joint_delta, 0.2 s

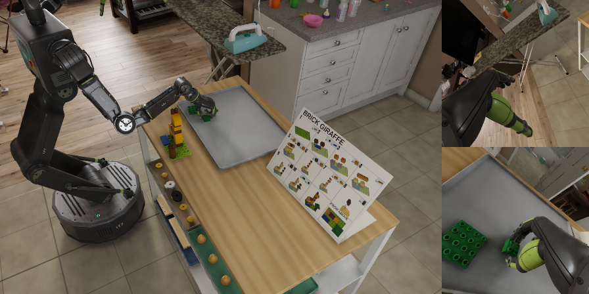R joints 14 31 8 92 19 -75 15, 505 -455 28, -1 -1 -100, 92 -38 -1, 32, tips 15 23 124, 24 70 126, 7 70 125, -10 40 66, -21 40 59. L joints 74 59 -42 122 69 -103 50, 445 259 335, 0 0 -100, -100 0 0, 96, tips 15 12 123, 21 -106 124, 4 -106 125, -13 -107 122, -28 -104 102. Torso joints 442. Base. Camera -293 -1510 1070, 47 56 -69, 76 -65 0

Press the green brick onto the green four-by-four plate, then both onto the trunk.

R498498499497497506500481t500503500i500498500m499499500r500500500l500500500
